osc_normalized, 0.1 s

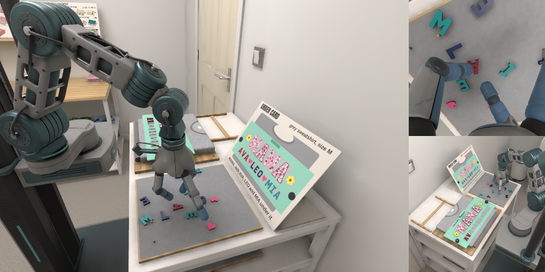R 367 -323 69, 0 1 -100, 92 40 0, 23, tips 0 -21 157, 124 0 138, 0 21 157, -124 0 138. Base. Camera 307 -775 507, 26 83 -49, 96 -28 2

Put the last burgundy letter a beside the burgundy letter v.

[0.003, -0.020, -0.030, 0.001, 0.001, -0.043, 0.71, 0.000, 0.000, 0.000, 0.000, 0.000, 0.000, 0.000, 0.000, 0.000, 0.000, 0.000, 0.000, 0.000, 0.000, 0.000]
